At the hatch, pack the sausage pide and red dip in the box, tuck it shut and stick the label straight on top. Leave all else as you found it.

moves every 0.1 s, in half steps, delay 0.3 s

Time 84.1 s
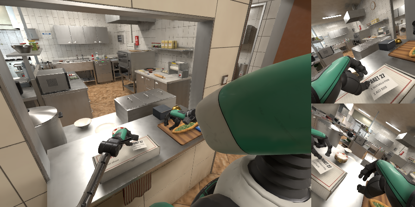C525 R519611413462590521438458567016t515531625i524562625m506563625r490540566l478538559e638579381 L468626399528584547527540413017t515469624i524437625m507437626r490460566l479461560e450618273

Rt532516495i502532500m500512504r500497508l500500502
Rt547534481i503555492m500554501r498515541l499503521
Rt542550466i502566475m499571490r492562552l491531543
Rt515555457i500547475m498568476r493597527l484568534
Rt492543465i499525482m498540476r494590491l482580504
Rt495519482i500507494m499516487l487555484
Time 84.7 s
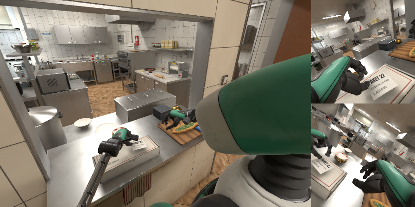C525 R519611413462590521438458567032t555553615i527604623m506596631r489542593l478538572e638579381 L468626399528584547527540413017t515469624i524437625m507437626r490460566l479461560e450618273

Rt496504497i498496505m500503497r500515488
Rt499489508i492470521m499476515r501490508l499501498
Rt490477513i490439527m499424513r503441520l504471516
Rt479464510i494421517m501401478r506405494l513432507
Rt467457498i499438504m503426455r507415460l517424477
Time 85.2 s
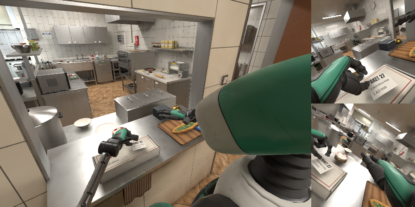C525 R519611413462590521438458567028t562600577i525637604m504648607r482642600l459621587e638579381 L468626399528584547527540413017t515469624i524437625m507437626r490460566l479461560e450618273

Rt471464493i501466496m502469459r501455452l512449457
Rt483479494r500490468l507483466
Rt491491498i500497499m500498493r501499488l503499486 Lt500500499
R498500499t496499497i500499500r500500495l501501496
R484504495500496500500t497500498r500500498 L493500496500498500500
